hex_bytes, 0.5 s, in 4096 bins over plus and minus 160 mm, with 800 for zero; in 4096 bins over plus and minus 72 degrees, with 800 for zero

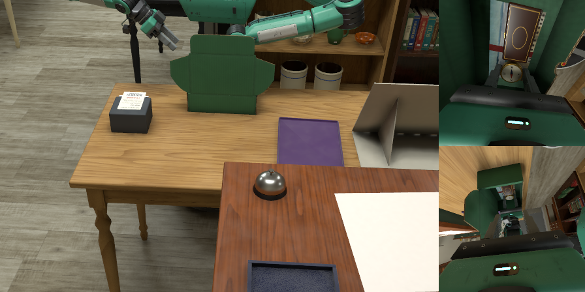R -153 746 1646, 71 71 -5, 6 1 100, 49. L 61 919 1611, 0 100 0, 7 0 100, 48. Base. Camera 954, 0 58 81, 100 0 0

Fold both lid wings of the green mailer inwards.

8008008008008008008F07FC7FC8157FA7FC8006C9800800800
